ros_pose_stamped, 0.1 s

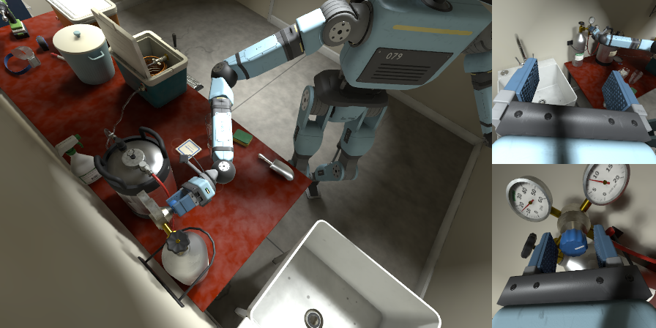R 592 -787 410, 64 -77 0, -52 -43 -74, 54. L 512 88 673, 30 -95 -7, -95 -29 -12, 94. Camera 838 -682 1075, -50 13 -86, 6 99 12
right_pose: {position: {x: 0.5920, y: -0.7874, z: 0.4096}, orientation: {x: 0.464, y: -0.534, z: 0.706, w: 0.016}}
right_gripper: {position: 0.0538}
left_pose: {position: {x: 0.5117, y: 0.0880, z: 0.6731}, orientation: {x: 0.562, y: -0.467, z: 0.574, w: 0.368}}
left_gripper: {position: 0.0940}

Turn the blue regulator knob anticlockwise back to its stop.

right_pose: {position: {x: 0.5921, y: -0.7874, z: 0.4096}, orientation: {x: 0.464, y: -0.535, z: 0.706, w: 0.017}}
right_gripper: {position: 0.0299}
left_pose: {position: {x: 0.5119, y: 0.0879, z: 0.6730}, orientation: {x: 0.563, y: -0.467, z: 0.574, w: 0.368}}
